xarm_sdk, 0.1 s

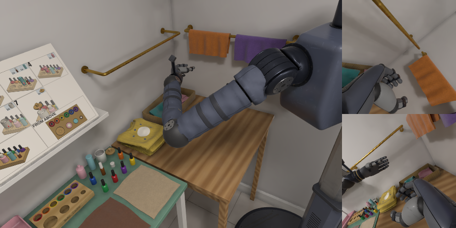R 449 90 246, -15 95 -27, 98 17 4, 35, tips 15 22 124, 21 72 125, 4 71 125, -13 71 122, -28 74 109. L 610 222 355, 28 -95 -12, -95 -29 14, 34, tips 15 -22 124, 21 -71 125, 4 -71 125, -12 -72 122, -28 -74 109. Base. Camera -386 703 858, 77 -28 -58, -39 -92 -8
right.set_servo_cartesian([448.5, 89.6, 245.7, 170.7, -74.1, 108.6])
right.set_gripper_position(306)
right.move_thumb(15.0, 21.9, 124.4)
right.move_index(20.8, 71.7, 125.5)
right.move_middle(3.7, 71.2, 125.3)
right.move_ring(-12.9, 71.3, 121.8)
right.move_little(-27.9, 73.8, 108.9)
left.set_servo_cartesian([609.6, 222.2, 354.7, 131.7, -79.6, -25.1])
left.set_gripper_position(298)
left.move_thumb(15.0, -22.3, 124.1)
left.move_index(20.8, -71.0, 125.2)
left.move_middle(3.7, -70.9, 125.0)
left.move_ring(-12.4, -71.8, 121.9)
left.move_little(-28.0, -73.7, 108.9)
base.move(0.0, 0.0, 0.0)

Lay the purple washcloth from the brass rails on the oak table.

right.set_servo_cartesian([445.2, 88.0, 247.4, 170.0, -74.1, 109.3])
right.move_thumb(15.1, 21.7, 124.4)
right.move_index(20.7, 71.8, 125.5)
right.move_middle(3.8, 71.8, 124.8)
left.set_servo_cartesian([606.4, 219.9, 357.9, 132.7, -79.7, -25.9])
left.set_gripper_position(299)
left.move_thumb(15.2, -22.2, 124.1)
left.move_little(-28.0, -73.9, 108.9)
base.move(-48.4, 2.3, -5.7)
